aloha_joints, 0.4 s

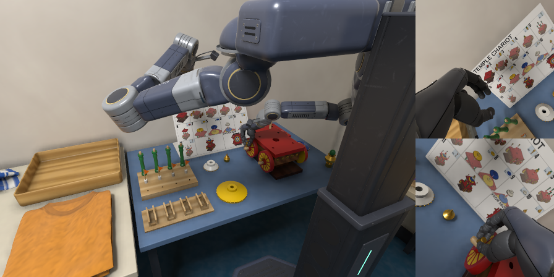R joints 40 40 -99 92 11 -61 51, 474 -49 60, 0 -2 -100, 96 26 0, 4, tips 15 36 124, 24 54 125, 6 57 125, -10 42 56, -22 42 51. L joints 58 75 -71 107 59 -81 33, 511 219 322, 0 0 -100, -99 17 0, 24, tips 15 -27 125, 24 -66 125, 6 -66 125, -10 -41 66, -21 -39 60. Torso joints 659. Base. Camera -343 458 625, 82 -30 -49, -35 -94 -2
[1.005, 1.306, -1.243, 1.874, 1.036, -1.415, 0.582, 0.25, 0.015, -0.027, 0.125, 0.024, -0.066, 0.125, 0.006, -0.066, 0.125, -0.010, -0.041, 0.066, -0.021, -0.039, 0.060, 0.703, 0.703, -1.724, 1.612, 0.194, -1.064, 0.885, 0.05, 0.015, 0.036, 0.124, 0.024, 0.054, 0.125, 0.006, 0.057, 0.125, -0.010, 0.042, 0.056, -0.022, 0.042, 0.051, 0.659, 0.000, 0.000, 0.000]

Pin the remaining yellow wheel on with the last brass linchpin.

[1.005, 1.306, -1.242, 1.874, 1.036, -1.415, 0.582, 0.25, 0.015, -0.027, 0.125, 0.024, -0.066, 0.125, 0.006, -0.066, 0.125, -0.010, -0.041, 0.066, -0.021, -0.039, 0.060, 0.704, 0.702, -1.726, 1.610, 0.194, -1.063, 0.884, 0.13, 0.015, 0.032, 0.124, 0.024, 0.059, 0.126, 0.006, 0.062, 0.126, -0.011, 0.042, 0.056, -0.022, 0.042, 0.051, 0.659, 0.000, 0.000, 0.000]
